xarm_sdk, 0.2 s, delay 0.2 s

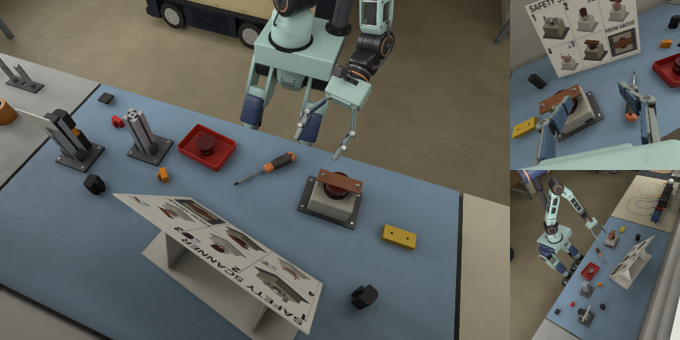R 425 204 951, 80 -19 -57, -24 -97 -1, 98. Base. Camera 922 234 1573, -49 -20 -84, -37 93 0
arm.set_servo_cartesian([425.4, 204.1, 950.8, -179.0, -55.4, -14.9])
arm.set_gripper_position(604)
base.move(0.0, 0.0, 0.0)

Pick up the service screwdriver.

arm.set_servo_cartesian([406.8, 145.9, 912.6, -179.1, -61.0, -30.6])
arm.set_gripper_position(440)
base.move(0.1, 0.0, 0.0)
